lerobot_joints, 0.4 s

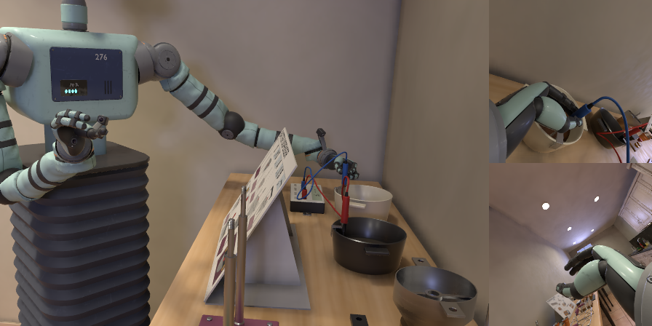R joints 4 -5 -15 116 -86 -37 151, 492 -177 316, 97 21 14, 11 -85 52, 26, tips 13 20 104, 18 59 106, 4 59 105. L joints 13 45 24 46 135 -67 20, 482 573 125, 59 -80 -11, -78 -60 19, 9, tips 11 -26 105, 16 -46 105, 4 -49 105. Torso joints 353. Base. Camera 1208 -490 438, -72 66 -23, 67 74 4
{"right_j1.pos": 4.1, "right_j2.pos": -5.4, "right_j3.pos": -14.9, "right_j4.pos": 116.5, "right_j5.pos": -85.9, "right_j6.pos": -37.0, "right_j7.pos": 151.1, "right_grip.pos": 32, "right_thumb_x.pos": 12.7, "right_thumb_y.pos": 20.0, "right_thumb_z.pos": 104.4, "right_index_x.pos": 18.2, "right_index_y.pos": 58.6, "right_index_z.pos": 105.7, "right_middle_x.pos": 3.6, "right_middle_y.pos": 58.8, "right_middle_z.pos": 104.9, "left_j1.pos": 12.8, "left_j2.pos": 45.3, "left_j3.pos": 23.9, "left_j4.pos": 46.1, "left_j5.pos": 135.4, "left_j6.pos": -66.8, "left_j7.pos": 20.1, "left_grip.pos": 11, "left_thumb_x.pos": 11.5, "left_thumb_y.pos": -26.0, "left_thumb_z.pos": 104.7, "left_index_x.pos": 16.4, "left_index_y.pos": -46.5, "left_index_z.pos": 105.4, "left_middle_x.pos": 4.1, "left_middle_y.pos": -49.2, "left_middle_z.pos": 105.4, "t1.pos": 353.1, "forward.pos": 0.0, "left.pos": 0.0, "turn_left.pos": 0.0}

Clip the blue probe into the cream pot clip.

{"right_j1.pos": 4.3, "right_j2.pos": -5.5, "right_j3.pos": -14.9, "right_j4.pos": 116.3, "right_j5.pos": -86.0, "right_j6.pos": -37.1, "right_j7.pos": 151.1, "right_grip.pos": 33, "right_thumb_x.pos": 12.6, "right_thumb_y.pos": 20.1, "right_thumb_z.pos": 104.4, "right_index_x.pos": 18.2, "right_index_y.pos": 58.5, "right_index_z.pos": 105.7, "right_middle_x.pos": 3.6, "right_middle_y.pos": 58.7, "right_middle_z.pos": 104.9, "left_j1.pos": 14.1, "left_j2.pos": 44.7, "left_j3.pos": 24.0, "left_j4.pos": 42.8, "left_j5.pos": 135.6, "left_j6.pos": -68.0, "left_j7.pos": 18.1, "left_grip.pos": 0, "left_thumb_x.pos": 13.8, "left_thumb_y.pos": -57.1, "left_thumb_z.pos": 90.7, "left_index_x.pos": 16.0, "left_index_y.pos": -28.2, "left_index_z.pos": 96.7, "left_middle_x.pos": 4.1, "left_middle_y.pos": -37.2, "left_middle_z.pos": 99.4, "t1.pos": 352.9, "forward.pos": -0.1, "left.pos": 0.0, "turn_left.pos": 0.0}
